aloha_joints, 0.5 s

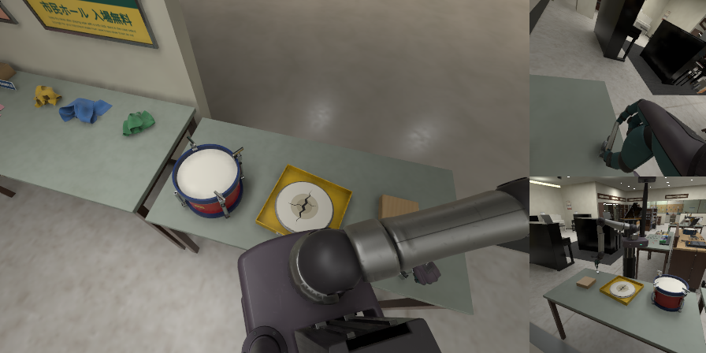R joints 91 76 7 101 64 -43 5, 8 -447 106, 5 -15 -99, -93 -38 1, 35, tips 14 12 124, 15 79 125, 6 45 64, -10 42 57, -22 41 52. Torso joints 875. Base. Head -13 60. Camera 5 135 1025, 49 -12 -86, -23 -97 0
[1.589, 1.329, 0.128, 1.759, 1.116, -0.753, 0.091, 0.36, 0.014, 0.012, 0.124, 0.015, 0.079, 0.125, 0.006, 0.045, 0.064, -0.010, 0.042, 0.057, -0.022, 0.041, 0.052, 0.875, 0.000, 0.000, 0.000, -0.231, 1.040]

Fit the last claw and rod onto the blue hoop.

[1.602, 1.336, 0.128, 1.794, 1.015, -0.781, 0.206, 0.20, 0.015, 0.020, 0.124, 0.016, 0.072, 0.125, 0.006, 0.045, 0.064, -0.011, 0.042, 0.057, -0.021, 0.041, 0.053, 0.875, 0.000, 0.000, 0.000, -0.232, 1.040]
